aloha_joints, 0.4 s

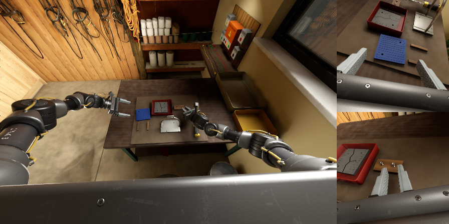R joints 33 28 -75 77 16 -23 -126, 636 -147 56, 83 33 -46, 37 -93 -1, 21. L joints 65 34 -109 47 -17 53 -136, 618 256 102, 10 -82 -57, -99 -12 0, 106. Torso joints 884. Base. Head -2 55. Camera 122 -3 768, 57 -2 -82, -4 -100 0
[1.140, 0.596, -1.896, 0.817, -0.298, 0.926, -2.375, 0.96, 0.571, 0.493, -1.305, 1.347, 0.277, -0.397, -2.204, 0.19, 0.884, 0.000, 0.000, 0.000, -0.043, 0.968]

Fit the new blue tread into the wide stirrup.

[1.149, 0.606, -1.891, 0.839, -0.310, 0.916, -2.377, 0.96, 0.601, 0.549, -1.287, 1.491, 0.235, -0.499, -2.194, 0.19, 0.845, 0.000, 0.000, 0.000, -0.044, 0.967]
